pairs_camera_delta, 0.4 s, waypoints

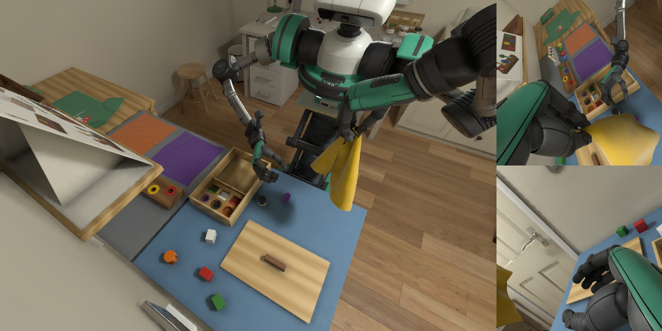R 104 17 750, 77 56 -31, -63 58 -52, 37, tips 15 21 125, 21 73 125, 4 73 125, -12 73 122, -28 75 109. L 216 -74 458, 2 64 77, 85 40 -35, 0, tips 16 -38 125, 22 -51 126, 3 -47 126, -12 -47 122, -27 -49 109. Base. Camera 1534, -3 -64 -77

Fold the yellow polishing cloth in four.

R: position x=+102 y=+1 z=-3 rotation rx=-7.8 ry=+18.0 rz=+6.6 grip=-1 thumb thumb_x=+0 thumb_y=+0 thumb_z=+0 little little_x=+0 little_y=+0 little_z=+0 | L: position x=+0 y=+0 z=+0 thumb thumb_x=+1 thumb_y=-12 thumb_z=-4 index index_x=-1 index_y=+8 index_z=-3 middle middle_x=+1 middle_y=+3 middle_z=-2 ring ring_x=+0 ring_y=+0 ring_z=+0 | base forward=+0 left=+0 turn_left=+0.0
